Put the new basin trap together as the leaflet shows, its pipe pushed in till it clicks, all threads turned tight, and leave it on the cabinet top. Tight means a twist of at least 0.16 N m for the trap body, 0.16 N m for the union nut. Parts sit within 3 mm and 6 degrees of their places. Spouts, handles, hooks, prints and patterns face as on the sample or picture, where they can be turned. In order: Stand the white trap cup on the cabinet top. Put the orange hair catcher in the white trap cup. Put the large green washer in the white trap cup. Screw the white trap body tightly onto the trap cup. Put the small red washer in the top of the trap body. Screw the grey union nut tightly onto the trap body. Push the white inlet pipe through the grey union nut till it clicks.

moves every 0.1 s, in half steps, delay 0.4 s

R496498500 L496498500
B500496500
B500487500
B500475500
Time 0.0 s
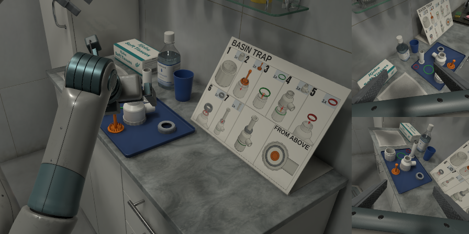C533 R471612437508565575599486501128e438631336 L423589556575565494491500400128e315598591

B500462500
B500451500
B500444499
B500440499
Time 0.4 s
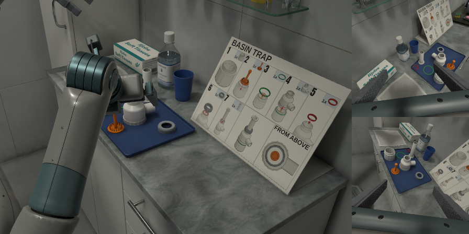C533 R472612435509566575599486501128e439631335 L425588555576565494491500400128e317598590

L498498498 B500438500
B500439500
B500443500
R496496500 B500449499
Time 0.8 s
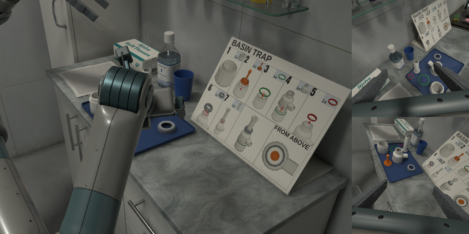C533 R490612421508565575599486501128e454631323 L443589540575565493491500400128e332598578

B500458500
B500470500
B500483500
hold
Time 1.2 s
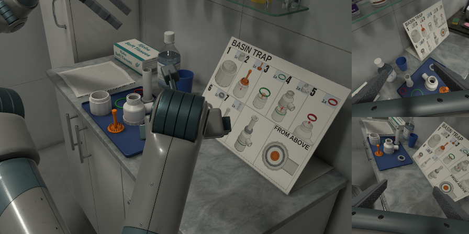C533 R510613405508565575599486501128e474631307 L463589524575566494491500400128e352598562

hold
hold
hold
hold
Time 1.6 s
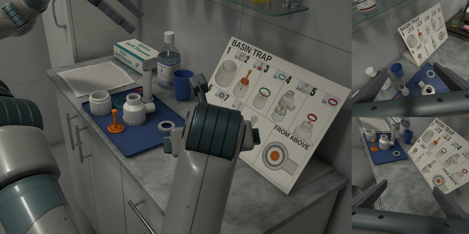C533 R519612398508565575599486501128e485631298 L472589517575566494491500400128e362598553

hold
hold
hold
hold
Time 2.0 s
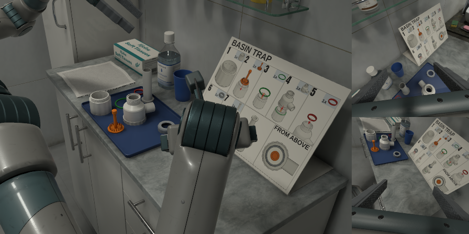C533 R518612398508565575599486501128e485631298 L471589517575565493491500400128e363598553

hold
hold
L486518497500500500460
L472540496500502502500
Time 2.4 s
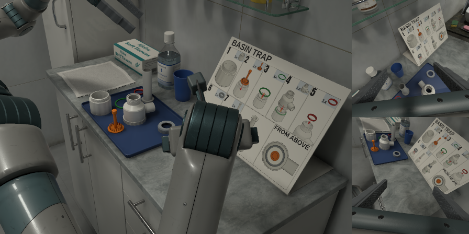C533 R518612398508565575599486501128e485631298 L471589517575565494491500400128e363598553

L454570495500504502500
L439590494500506504500
L433604493500506504500
L431608493500506504500
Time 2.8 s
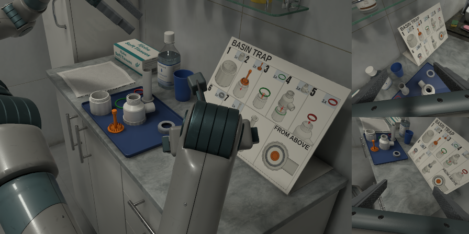C533 R518612398508565575599486501128e485631298 L470590517575566494491500400113e363599553

L431608491500506504500
L431608491500506504500
L431608491500506504500
L431610491500506504500
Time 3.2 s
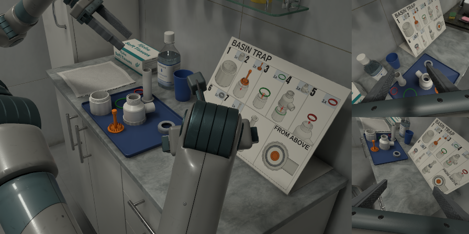C533 R518612398508565575599486501128e485631298 L461606516574567492488500401088e352609554

L429608493500506506500
L433604491
L443588494500504504500
L456568495500504504500
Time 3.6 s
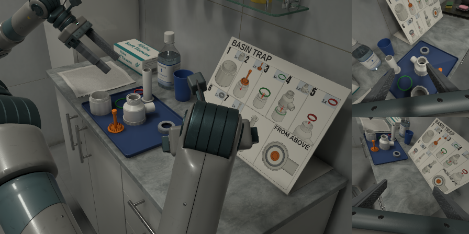C533 R518612398508565575599486501128e485631298 L449625514572568489485501401088e337622553

L472538496
L486518499
hold
hold
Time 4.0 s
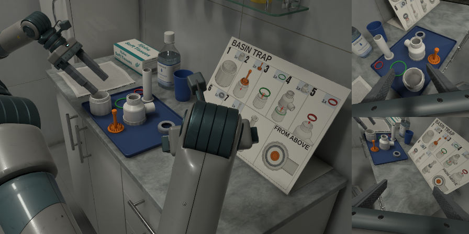C533 R518612398508565575599486501128e485631298 L439642513570570487482500402088e321631548

hold
hold
hold
L498496498
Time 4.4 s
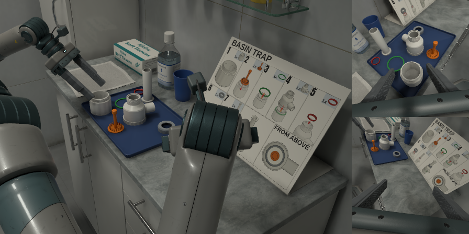C533 R518612398508565575599486501128e485631298 L436646513569571487481500402088e316633547

L496496498
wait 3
L504518500
L510538497
L514554495
L516558495500500498500
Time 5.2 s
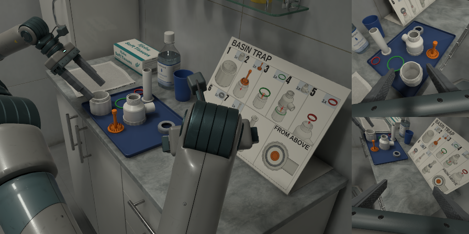C533 R518612398508565575599486501128e485631298 L436646513569571487481500402088e317633547

L512548495
L508536497
hold
L500506500
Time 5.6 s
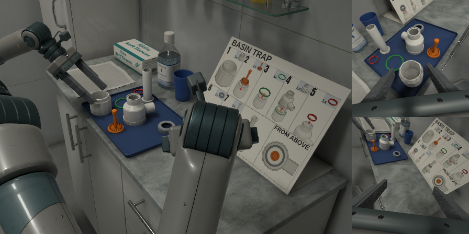C533 R518612398508565575599486501128e485631298 L438651513569571487481500402088e317636546

hold
L498500500500500500460
L498498500500500500460
L498498500500500500460
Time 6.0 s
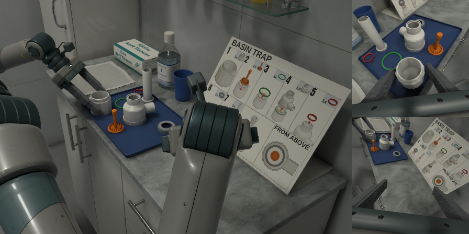C533 R518612398508565575599486501128e485631298 L440658512570570487481500402088e317641543

L498498498500500500490
L498494498500500500490
L496476498500500500490
L498450500
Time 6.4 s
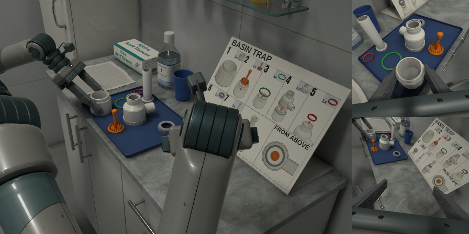C533 R518612398508565575599486501128e485631298 L440658512570570487481500402070e317641543

L498418498500502500500e524452528
L504398496500504500500
L521400479500506500500
L543416459500508500500
L568440437500510500500
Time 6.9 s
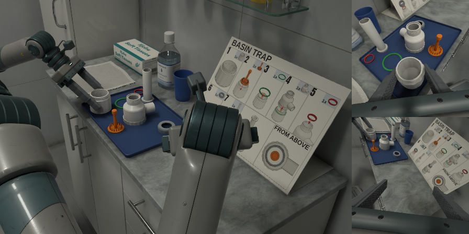C533 R518612398508565575599486501128e485631298 L440655512570571487481500402070e318639544

L583458426500510498500
L593474417500510498500
L592484415500508498500
L585490424500508498500
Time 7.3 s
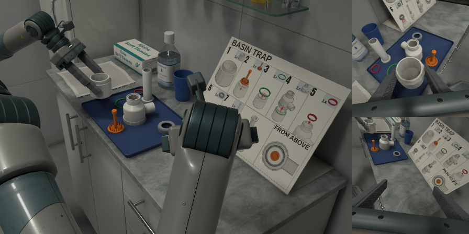C533 R518612398508565575599486501128e485631298 L443639509569571485478500402070e328631549

L572494433500508498500
L558496444
L551496452500504500500
L547498457500504500500
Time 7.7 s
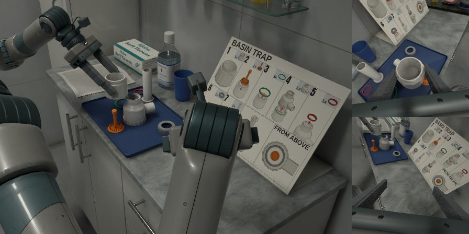C533 R518612398508565575599486501128e485631298 L459634496568571481473500404070e351629548

L549500457500506500500
L560502446500506498500
L574504433500508498500
L585508422500508498500
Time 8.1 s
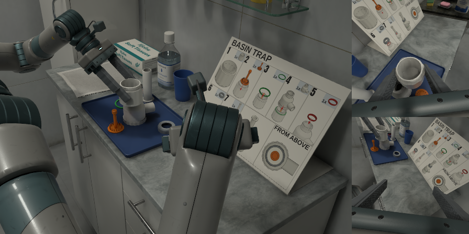C533 R518612398508565575599486501128e485631298 L471633485567570478469500405070e367629543

L591514418500510500500
L591526418500510500500
L585538422500510498500
L566558439500508498500
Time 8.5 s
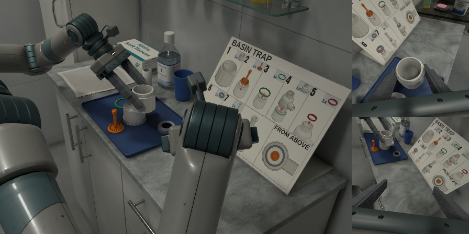C533 R518612398509565575599486501128e485631298 L481634476566571475465500406070e379629538

L541576459500506498500
L519588481500504498500
L506592494
L498572500
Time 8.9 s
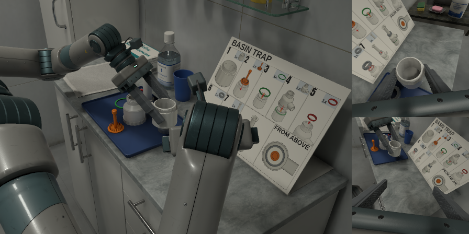C533 R518612398508565575599486501128e485631298 L498638462564571471460500408070e394630527

L498548500
L496522498500502500500
hold
hold
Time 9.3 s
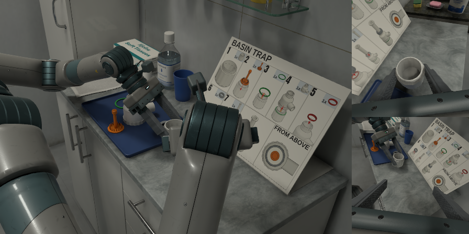C533 R518612398508565575599486501128e485631298 L504652457564570469457500410070e395638522

L498498500
hold
R496500502500500500467 L498498500500500500520
R491510517504498502500
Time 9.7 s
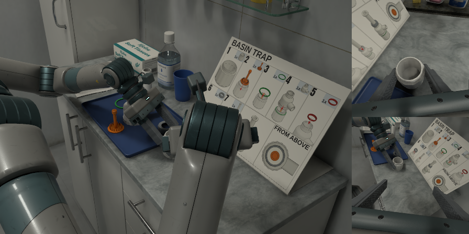C533 R518612398508565575599486501128e485631298 L504659457564570469456500410070e393641521

R484526535508498503500 L496494500
R476546560514496505500 L490480503
R469562580519494507500 L484460505
R466570593523492508500 L481440509
R465574597523492510500 L479432509
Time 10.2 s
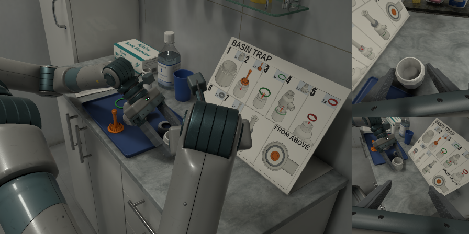C533 R518613399508565576599486501095e485631298 L504659457564570469456500410090e393641521

R465574597523494510500 L482438507
R465574597523494508500e474564530 L482454507
R465574597525494508500e472568536 L467468516
R465574597525492508500e473572546 L446476530500500500460
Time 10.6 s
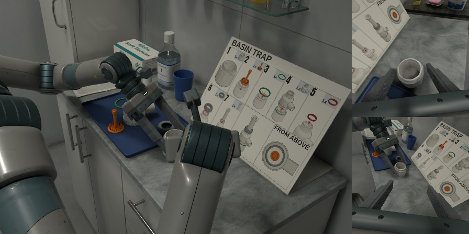C533 R514623411503558582599490503095e481639300 L502654458564570469456500410090e393639522

R465576597523492510500 L421480546500500500460
R464572595521494509500 L403484553500500500460
R471564580517496507500 L394486557500500500487
R482550561 L392488560
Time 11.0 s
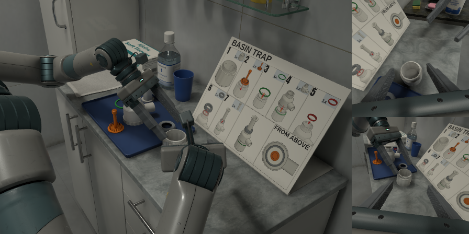C533 R508636428496546589600495506095e477650305 L499645459564571469456500410090e394634526

R490530535 L392490560
L392492560
L390494560e383492546
L394494557e381488542
